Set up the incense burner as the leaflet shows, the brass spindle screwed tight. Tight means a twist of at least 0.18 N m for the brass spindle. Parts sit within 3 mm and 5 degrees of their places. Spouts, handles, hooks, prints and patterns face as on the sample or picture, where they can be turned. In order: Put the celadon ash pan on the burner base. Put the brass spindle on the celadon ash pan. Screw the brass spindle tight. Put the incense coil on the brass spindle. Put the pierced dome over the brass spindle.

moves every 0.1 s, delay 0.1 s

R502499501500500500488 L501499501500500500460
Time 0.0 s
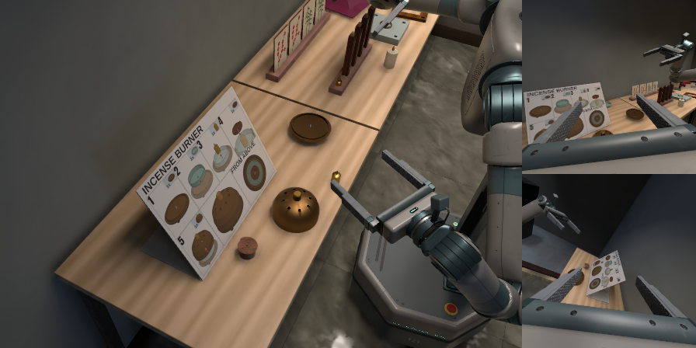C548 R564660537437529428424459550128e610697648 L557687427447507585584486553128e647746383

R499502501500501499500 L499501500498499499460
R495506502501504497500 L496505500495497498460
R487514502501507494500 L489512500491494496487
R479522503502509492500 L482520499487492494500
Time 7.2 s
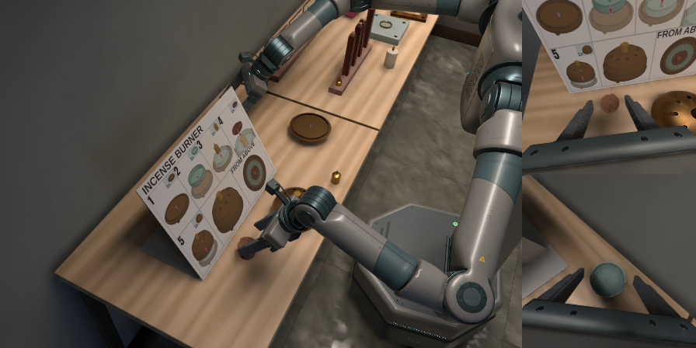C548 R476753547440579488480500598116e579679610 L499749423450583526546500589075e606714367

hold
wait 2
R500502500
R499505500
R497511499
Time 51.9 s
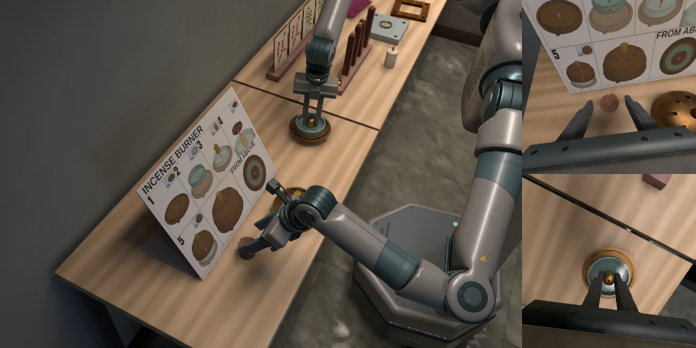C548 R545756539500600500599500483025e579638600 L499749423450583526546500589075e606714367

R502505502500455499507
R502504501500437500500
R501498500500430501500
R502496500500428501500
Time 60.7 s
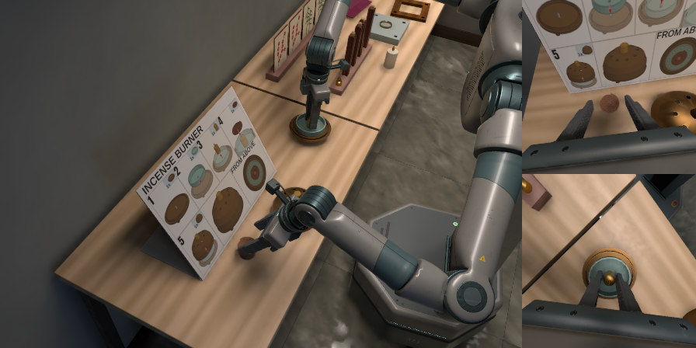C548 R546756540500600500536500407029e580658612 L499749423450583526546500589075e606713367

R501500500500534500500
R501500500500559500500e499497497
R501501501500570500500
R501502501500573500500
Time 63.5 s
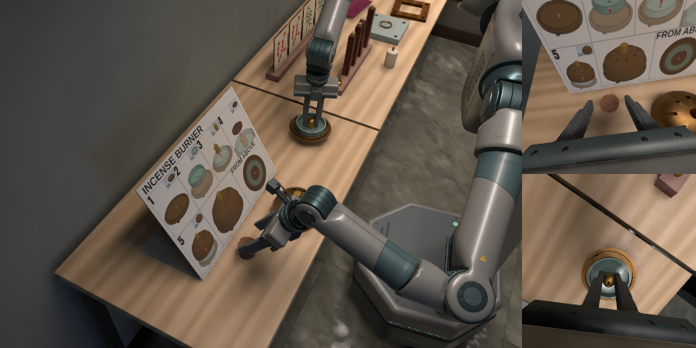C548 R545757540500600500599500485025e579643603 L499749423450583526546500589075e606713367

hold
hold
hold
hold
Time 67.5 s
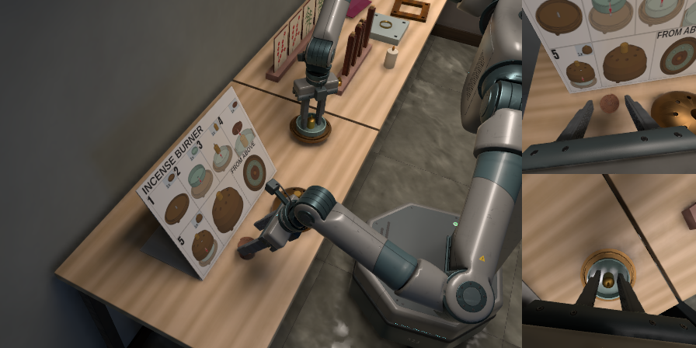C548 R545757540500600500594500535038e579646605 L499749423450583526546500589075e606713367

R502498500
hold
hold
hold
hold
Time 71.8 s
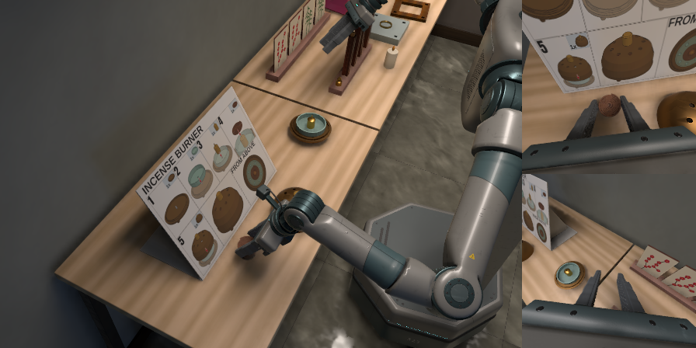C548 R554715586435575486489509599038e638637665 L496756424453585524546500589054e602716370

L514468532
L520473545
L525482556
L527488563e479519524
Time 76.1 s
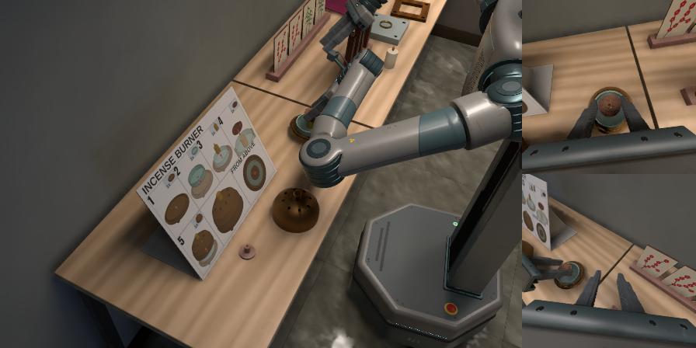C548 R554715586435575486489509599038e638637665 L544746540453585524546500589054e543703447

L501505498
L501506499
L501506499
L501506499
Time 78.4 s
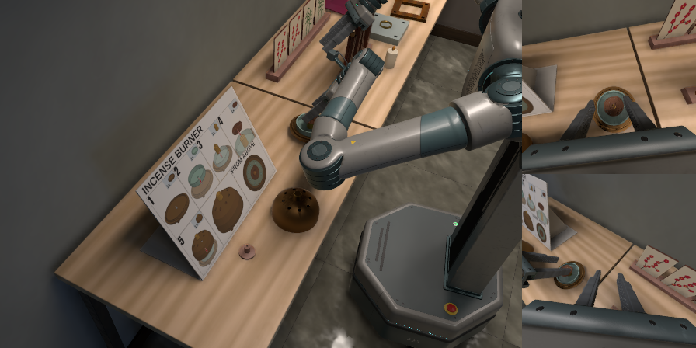C548 R554715587435574485489510599038e638637665 L542740533453585525547500588068e543700439

R501499498 L482489438500503500500e515481422
L482494434500503500500e524484417
L483496433500503500482e531484416
L484497432e537482417
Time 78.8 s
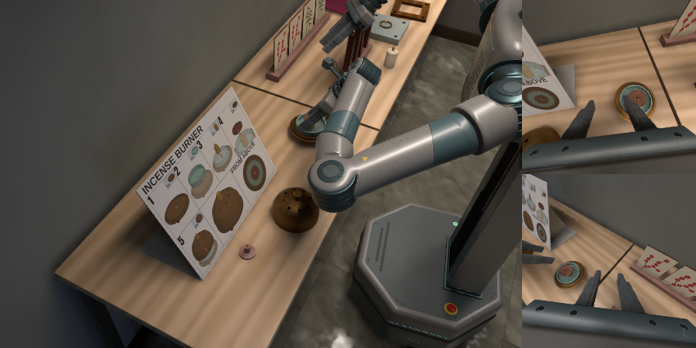C548 R554715586435574486489510599038e638637665 L536737515454585527550500587068e549694413

L486497432500502500500e542479420
L489498432500502500500e548479422
L491497431500503501500e554476426
L495498431e558474431
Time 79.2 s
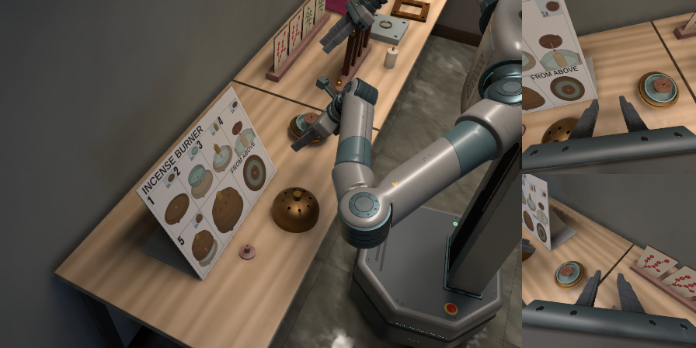C548 R554715586435575486489510599038e638637665 L532737493455585528552500585050e564687387

L497497431500503501500
L500498435
L501498439500503500500
L502498448
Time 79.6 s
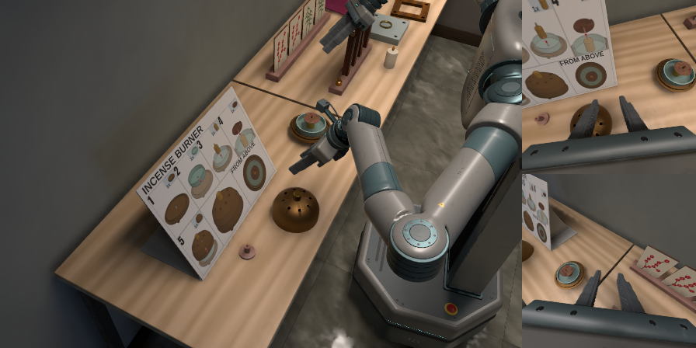C548 R554715586435574486489509599038e638637665 L531736471455584529555500584050e584678367

L502498457500502500500
L502498468500502500500
L501498478
L501499487
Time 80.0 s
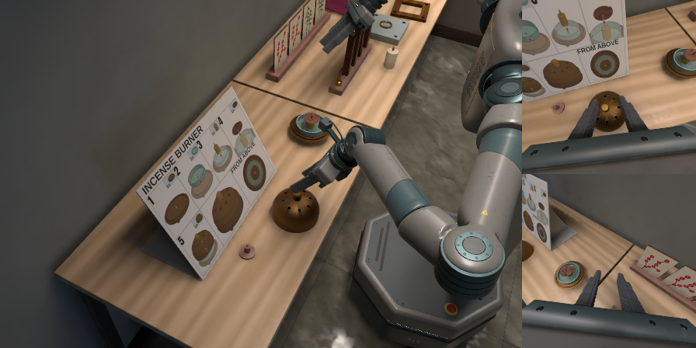C548 R554715586435575486489509599038e638637665 L531736457456584531557500582050e597671360

L501499494
hold
hold
hold
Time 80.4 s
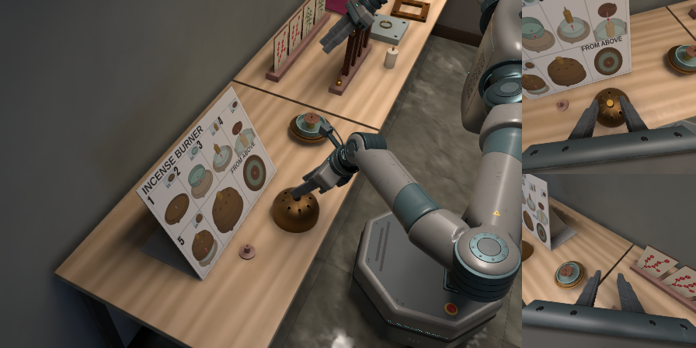C548 R554715586435575486489509599038e638637665 L531736455456584531557500582050e599671359

hold
hold
L502499502
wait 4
L500503501
L499507502
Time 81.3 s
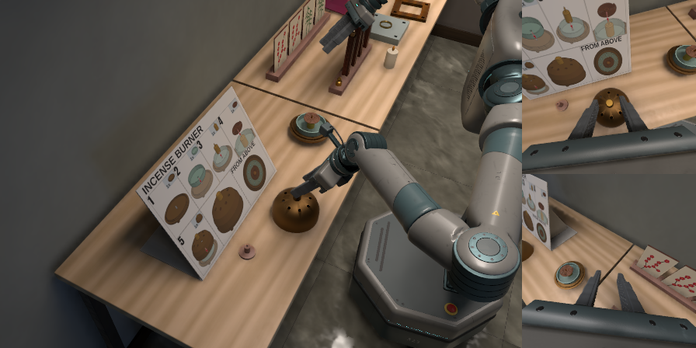C548 R554715586435575486489509599038e638637665 L531736455456584531557500582050e598671359

L497513503
L496517504
L496518504
L496517503500501501482
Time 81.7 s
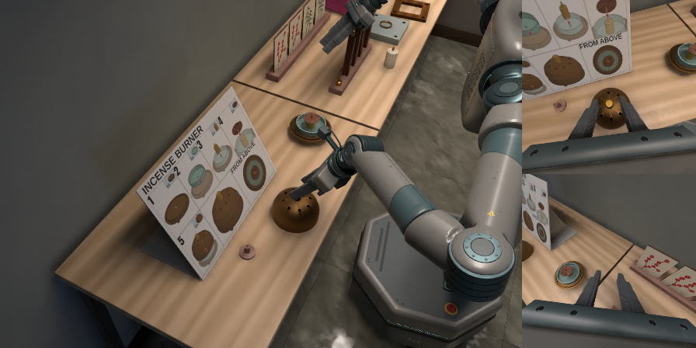C548 R554715586435575486489509599038e638637665 L530741456456584531557500582050e596673360

L498513503
L498509502
L500505501500500500500
hold
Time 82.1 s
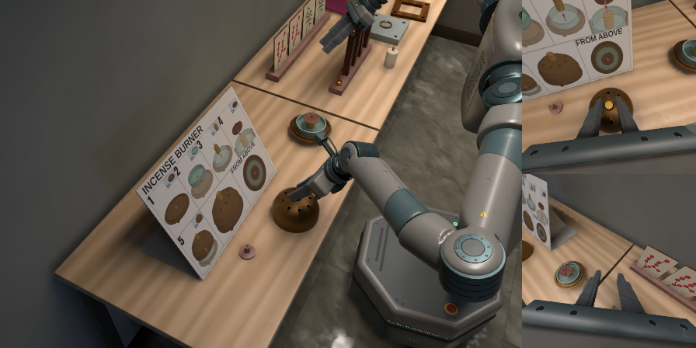C548 R554715586435575486489509599038e638637665 L529745457456584531558500582032e595674361

hold
L501499500500500500485
hold
hold
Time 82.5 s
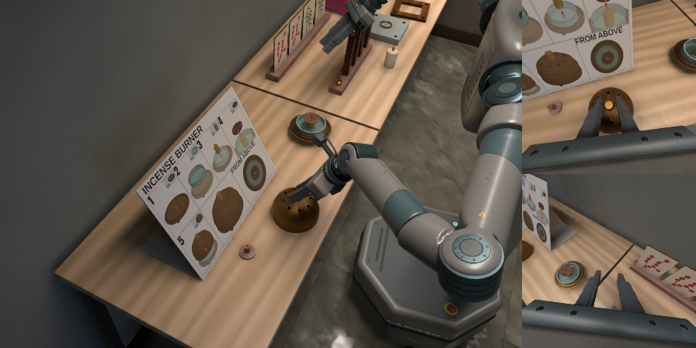C548 R554715586435575486489509599038e638637665 L529746457456584531558500582022e595675361

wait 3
L501493501
L501487502
L502478507
L504472516500502500500
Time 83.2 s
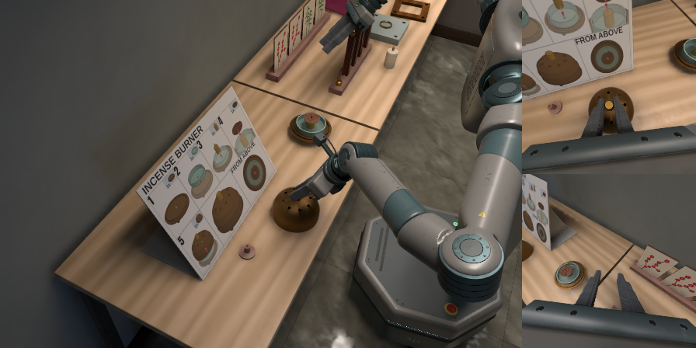C548 R554715586435575486489509599038e638637665 L529744457456585531558500582022e595674361

L506468530500503501500
L508469545500504501500e462508523
L509473557500504501500
L510477563500505500500
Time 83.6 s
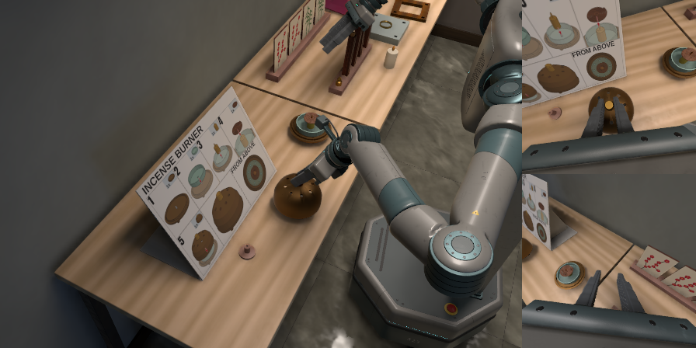C548 R554715586435575486489509599038e638637665 L530735467457585532560500580022e585676367

L511480566501505500500
L511482568501505500500
L512483568501505501500
L512484568501505501500e447510564
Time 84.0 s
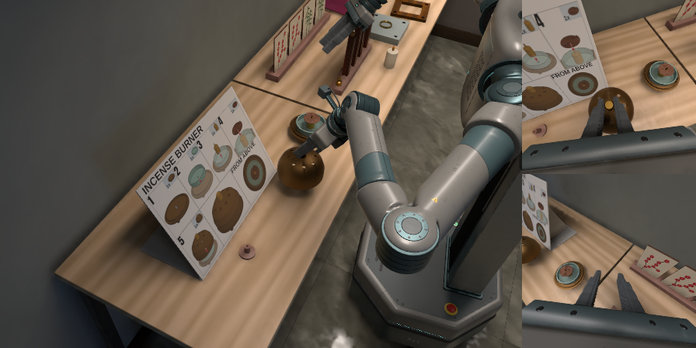C548 R554715586435575486489509599038e638637665 L533729488459585534564500577022e565682384

L512485565501505501500e453507565
L511486560501505500500e460504562
L510488552501505500500e468501554
L508489542501505500500
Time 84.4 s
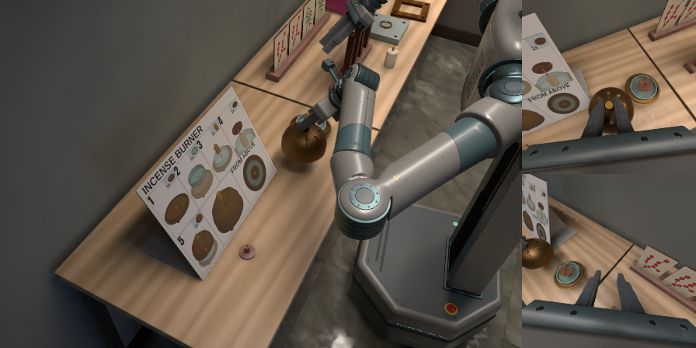C548 R554715586435575486489509599038e638637665 L536725509461584537568500573022e551684404

L506491531
L505493521501503501500
L503495512
hold
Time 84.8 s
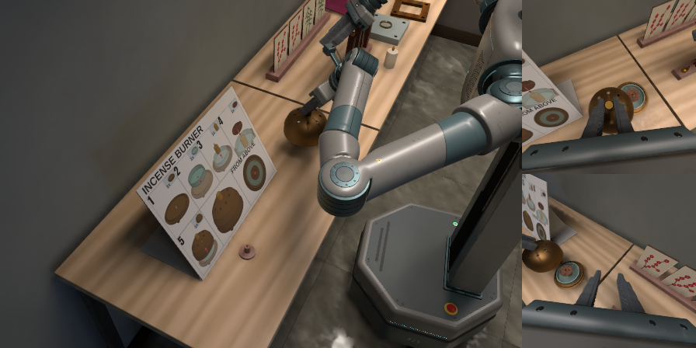C548 R554715586435575486489509599038e638637665 L538723520462584539571500570022e547684412

L502497501500501500500
hold
hold
hold
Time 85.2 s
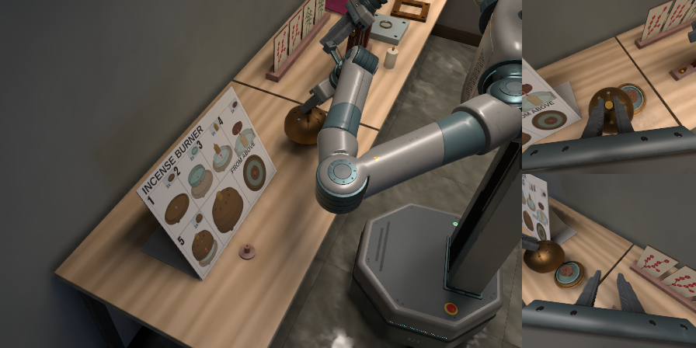C548 R554715586435575486489509599038e638637665 L538723520463584539572500570022e547683413

L502498504
L504497509
L507497519
L510496526
L512497534
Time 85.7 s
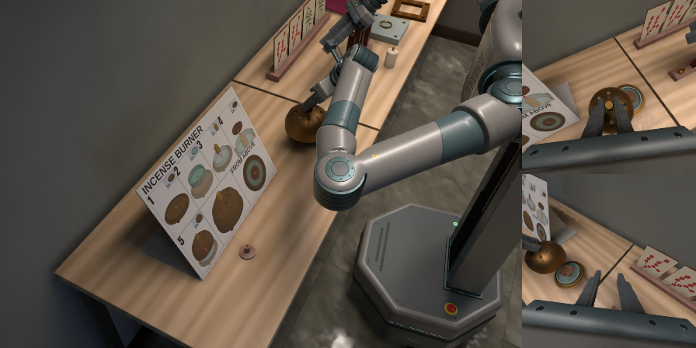C548 R554715586435575486489509599038e638637665 L539723524463584539572500570022e544684419

L513498536
L513503535e489503542
L512510530
L509517522
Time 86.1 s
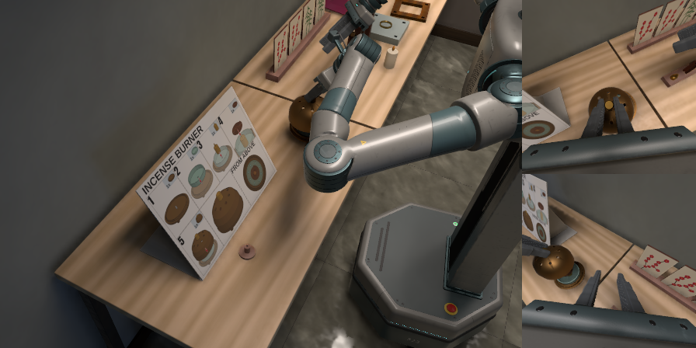C548 R554715586435575486489509599038e638637665 L543724537463584539572500570022e540685433

L506521514
L504523507
L503522503
L502519501
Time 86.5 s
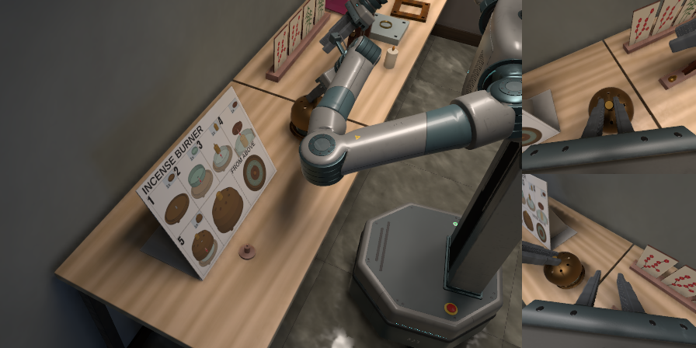C548 R554715586435575486489509599038e638637665 L544732541463584539572500570022e541691436

L502517499
L502514499
L501511499
L501507499
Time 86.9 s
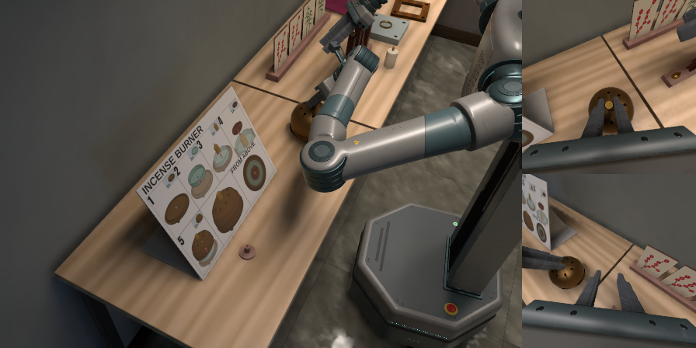C548 R554715586435575486489509599038e638637665 L544737541463584539572500570022e542695436

L501504499
hold
hold
hold
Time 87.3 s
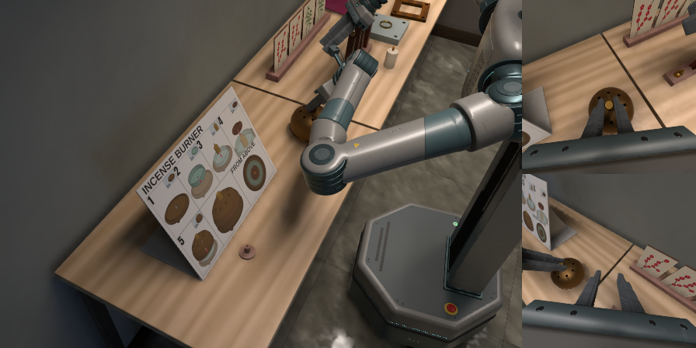C548 R554715586435575486489509599038e638637665 L544739541463584539572500570022e542696436

L501499499500500500514
hold
L501499499
hold
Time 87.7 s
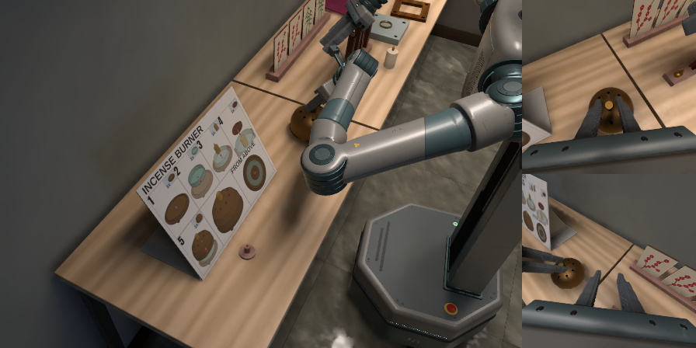C548 R554715586435575486489509599038e638637665 L544739541463584539572500570036e542696436

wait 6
L501499498
hold
hold
hold
L500494499
L501488499
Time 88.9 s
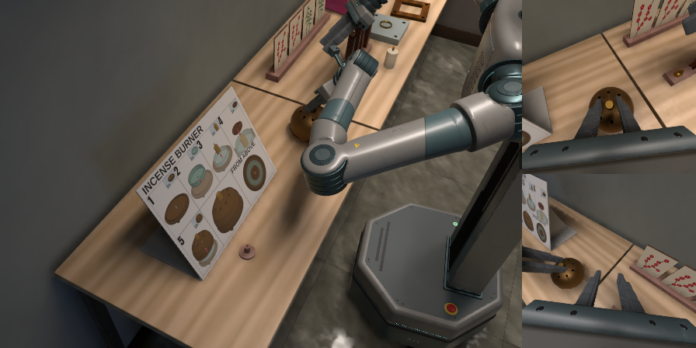C548 R554715586435575486489509599038e638637665 L544739540463584539572500570036e542696435

L501478496
L502469492e495476496
L503461484e496471490
L504457476
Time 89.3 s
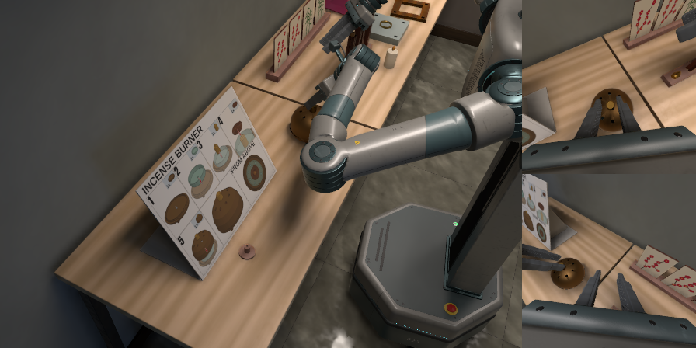C548 R554715586435574486489509599038e638637665 L544732539463584539572500570036e541690434

L505460473
L504466473
L504475479
L503483484
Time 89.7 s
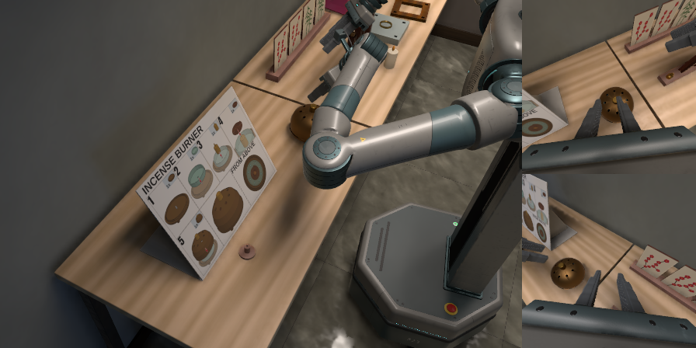C548 R554715586435574486489509599038e638637665 L545720531463584539572500570036e541682427

hold
L501495495
hold
hold
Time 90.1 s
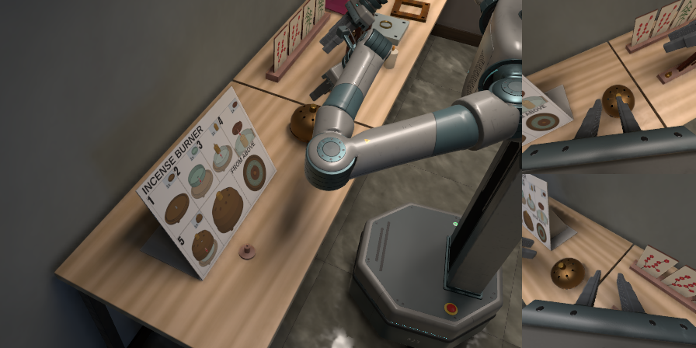C548 R554715586435575486489509599038e638637665 L546717528463584539572500570036e541680425

hold
hold
hold
hold
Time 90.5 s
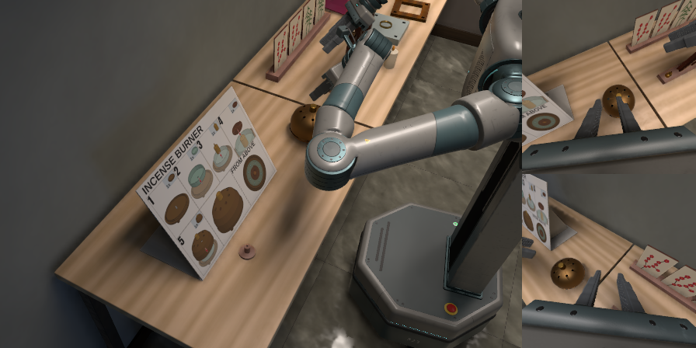C548 R554715586435575486489509599038e638637665 L546717528463584539572500570036e541680425

hold
hold
hold
hold
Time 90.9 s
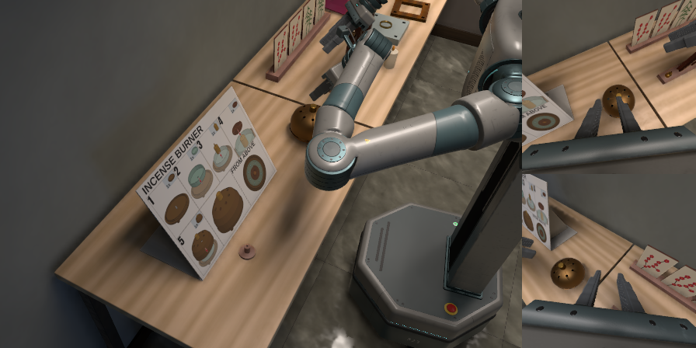C548 R554715586435575486489509599038e638637665 L546717528463584539572500570036e541680425

done
